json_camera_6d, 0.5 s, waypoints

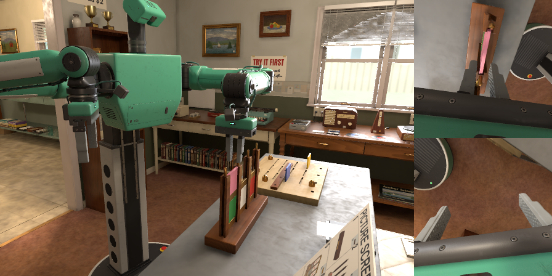R -291 29 701, -1 97 25, 20 25 -95, 110. L 81 58 843, -1 97 25, -89 -13 44, 20. Base. Camera 527, 1 -97 -25
{"right": {"position": [-0.291, 0.029, 0.701], "rotation": [0.980, -0.041, 0.196, 0.200, 0.249, -0.948], "gripper": 0.110}, "left": {"position": [0.081, 0.058, 0.843], "rotation": [-0.454, 0.216, -0.864, -0.891, -0.125, 0.437], "gripper": 0.020}, "base": [0.000, 0.000, 0.000]}

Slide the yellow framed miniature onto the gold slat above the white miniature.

{"right": {"position": [-0.291, 0.028, 0.702], "rotation": [0.980, -0.041, 0.196, 0.200, 0.249, -0.948], "gripper": 0.110}, "left": {"position": [0.195, 0.006, 0.980], "rotation": [-0.454, 0.212, -0.865, -0.891, -0.123, 0.438], "gripper": 0.020}, "base": [0.000, 0.000, 0.000]}
